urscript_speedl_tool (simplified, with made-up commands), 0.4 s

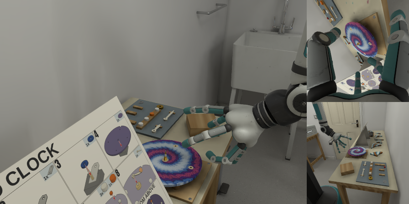R 137 406 615, -68 65 34, -35 11 -93, 113, tips 0 -75 147, 103 -34 137, 21 29 139, -49 67 147, -85 -28 148. Base. Camera 524, 0 43 90, 100 -1 0

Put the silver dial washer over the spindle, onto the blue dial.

speedl(in_tool([-0.065, -0.146, 0.138, 0.06, 0.55, 1.00]), a=5)
rq_move(121)
set_thumb([0.000, 0.035, 0.000])
set_index([0.000, 0.000, 0.000])
set_middle([-0.014, -0.018, -0.005])
set_ring([0.021, -0.028, 0.001])
set_little([0.000, 0.000, 0.000])
set_base([0.000, 0.000, 0.000])
